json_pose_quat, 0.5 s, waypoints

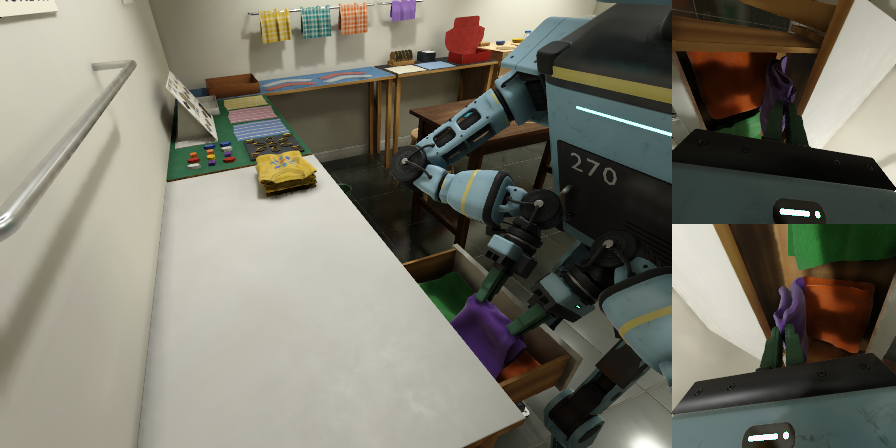R 302 -38 805, 63 18 -76, -77 -1 -64, 6. L 299 51 806, 63 -18 -76, 77 0 63, 6. Base. Camera 730 351 1349, -24 -79 -56, -95 32 -5
{"right": {"position": [0.302, -0.038, 0.805], "rotation": [0.299, -0.687, 0.637, -0.179], "gripper": 0.006}, "left": {"position": [0.299, 0.051, 0.806], "rotation": [0.297, 0.683, 0.643, 0.178], "gripper": 0.006}, "base": [0.000, 0.000, 0.000]}

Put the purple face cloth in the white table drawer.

{"right": {"position": [0.274, -0.038, 0.777], "rotation": [0.226, -0.704, 0.665, -0.105], "gripper": 0.004}, "left": {"position": [0.270, 0.051, 0.778], "rotation": [0.227, 0.695, 0.674, 0.104], "gripper": 0.005}}
